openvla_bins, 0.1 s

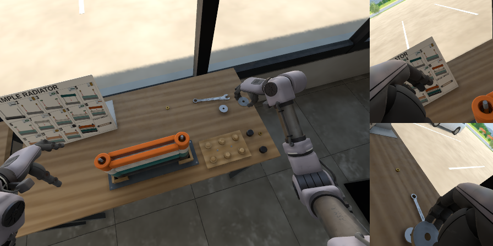R 254 -98 779, 0 43 90, -72 -62 30, 39, tips 15 16 124, 23 70 125, 5 69 125, -12 43 55, -28 40 51. L -382 123 538, 19 37 91, 30 86 -42, 96, tips 15 12 123, 26 -105 124, 5 -106 125, -16 -106 122, -40 -102 103. Base. Head -17 64. Camera 874, 0 -44 -90

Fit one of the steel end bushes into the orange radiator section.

115 122 116 129 126 123 65 128 128 128 128 128 128 128 128 128 128 128 128 128 128 128 128 128 128 128 128 128 255 128 128 128 128 128 128 128 128 128 128 128 128 128 128 128 128 128 128 128 128
